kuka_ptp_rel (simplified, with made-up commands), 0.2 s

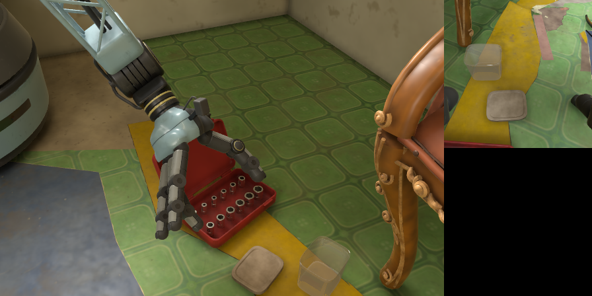R joints 26 82 31 98 21 -60 54, 861 -94 177, 75 -32 -58, -39 -92 0, 135, tips 0 -80 176, 30 124 157, 0 78 178, -30 125 157. Torso joints 62. Camera 1035 -604 716, -26 73 -63, 94 34 1

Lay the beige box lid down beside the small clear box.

END
